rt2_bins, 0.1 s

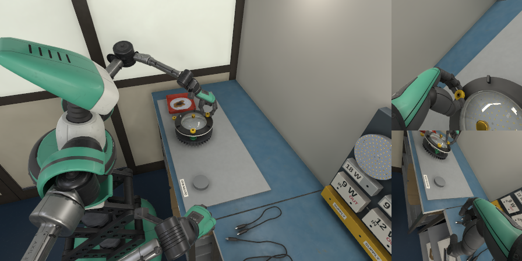R 363 -380 955, 1 0 -100, 71 70 1, 30, tips 16 16 107, 16 78 107, 6 43 74, -10 40 66, -21 39 60. L 589 195 906, 0 1 -100, -98 19 1, 17, tips 16 -31 124, 24 -62 126, 6 -63 126, -10 -43 56, -22 -42 51. Base. Camera 296 -664 1605, 19 72 -67, 96 -27 -1

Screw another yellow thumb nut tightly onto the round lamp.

0 128 128 128 128 128 128 176 128 128 128 128 128 128 128 128 128 128 128 128 128 128 128 128 128 128 128 129 97 249 128 128 128 128 128 128 128 128 128 128 128 128 128 128 128 128 128 128
